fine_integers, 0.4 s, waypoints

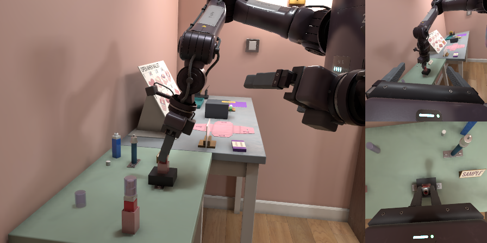R 501 -178 73, 30 -9 -95, -30 -95 0, 19. L 342 119 278, 29 -95 -13, -90 -22 -37, 110. Base. Camera 579 622 359, -15 -96 -24, -99 15 3
50102,-17771,7327,30205,-4602,4904,1932,34221,11929,27820,13561,-14860,15928,11000,0,0,0

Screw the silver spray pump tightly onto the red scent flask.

50074,-17829,7299,30212,-4606,4903,3432,34212,11928,27816,13562,-14853,15927,11000,-21,4,0
